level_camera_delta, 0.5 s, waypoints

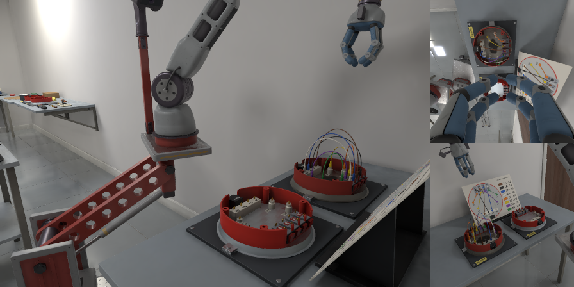R 420 -1 864, -15 98 -15, 69 0 -72, 13, tips 18 -15 147, 18 14 147, -18 14 147, -18 -14 147. Base. Camera 414, -1 27 96, 100 2 0

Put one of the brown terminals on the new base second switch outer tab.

R502623501500500500499t500500500i500500500m500500500r500500500 B500500500
